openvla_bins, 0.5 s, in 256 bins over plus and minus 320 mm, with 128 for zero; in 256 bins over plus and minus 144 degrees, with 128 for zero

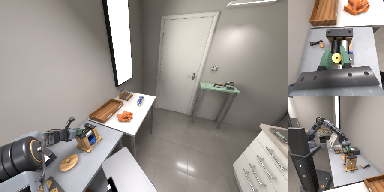R -490 261 717, 16 13 98, 98 9 -17, 24. Base. Head -130 29. Camera 772, 0 -87 -49

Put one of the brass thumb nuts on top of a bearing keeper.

129 128 128 128 143 136 0 128 128 128 128 128
